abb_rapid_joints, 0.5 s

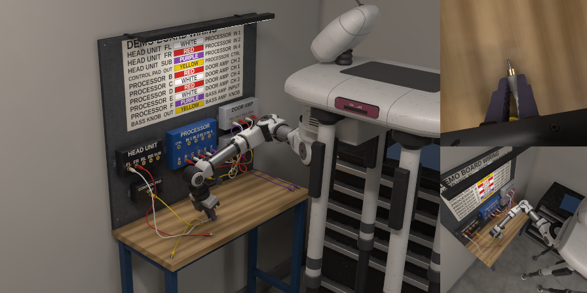R joints 29 84 -112 108 74 -96 173, 647 90 15, 0 -42 -91, -100 0 0, 11. Torso joints 670. Camera -781 1483 1117, 65 -66 -38, -71 -71 0
MoveAbsJ [29.4,84.3,-112.0,108.1,73.9,-95.6,172.5], vmax, fine, tool0;
g_MoveTo 11.5;
Set_torso [670.3];

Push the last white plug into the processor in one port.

MoveAbsJ [30.2,86.0,-109.7,110.3,75.7,-97.6,172.1], vmax, fine, tool0;
g_MoveTo 0.3;
